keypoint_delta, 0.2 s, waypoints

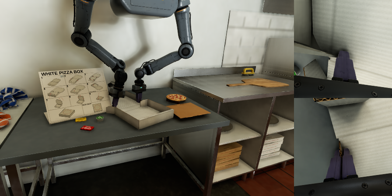R -51 445 1281, -1 100 0, -80 -1 -60, 6. L -211 440 1127, -22 96 -16, 76 27 59, 0. Base. Camera 461, 1 31 95, 100 -2 0

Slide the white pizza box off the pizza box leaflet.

R504503503496500496506500504 L496500496499500500499500500 B500500500
